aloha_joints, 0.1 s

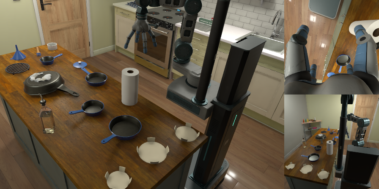R joints 7 -48 -10 106 -28 85 6, 396 184 286, -4 2 -100, 46 89 0, 160, tips 0 -93 158, 93 0 158, 0 93 158, -93 0 158. Torso joints 565. Base. Camera -539 1118 818, 57 -60 -56, -69 -72 5
[0.130, -0.836, -0.180, 1.842, -0.492, 1.488, 0.108, 1.00, 0.000, -0.093, 0.158, 0.093, 0.000, 0.158, 0.000, 0.093, 0.158, -0.093, 0.000, 0.158, 0.565, 0.000, 0.000, 0.000]

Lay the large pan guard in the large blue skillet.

[-0.091, -0.733, -0.169, 1.852, -0.452, 1.454, 0.307, 1.00, 0.000, -0.093, 0.158, 0.093, 0.000, 0.158, 0.000, 0.093, 0.158, -0.093, 0.000, 0.158, 0.564, 0.000, 0.000, -0.001]
